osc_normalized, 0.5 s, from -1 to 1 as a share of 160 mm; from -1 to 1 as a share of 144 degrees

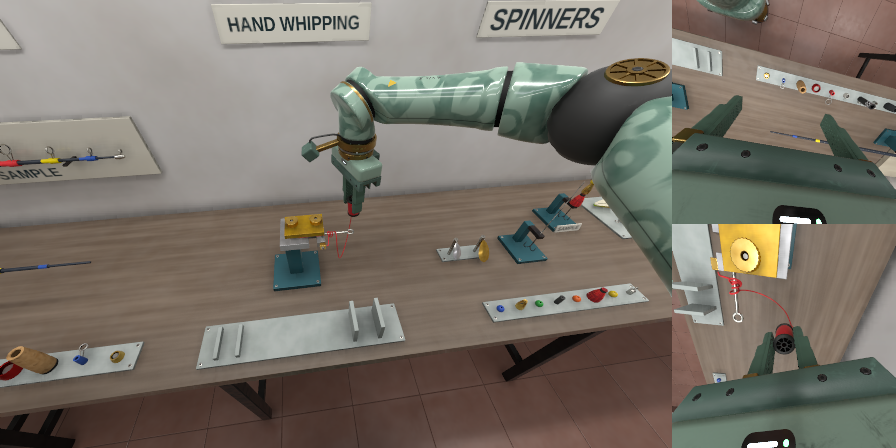R 586 -106 170, 0 0 -100, 94 33 0, 26. L 374 431 283, 0 0 -100, 0 100 0, 110. Base. Head -8 45. Camera 177 -11 524, 70 -10 -71, -14 -99 0

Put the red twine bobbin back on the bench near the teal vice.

[-0.033, -0.100, 0.002, -0.003, 0.003, -0.369, 0.70, 0.000, 0.000, 0.000, 0.000, 0.000, 0.000, -1.00, 0.000, 0.000, 0.000, 0.000, 0.000]
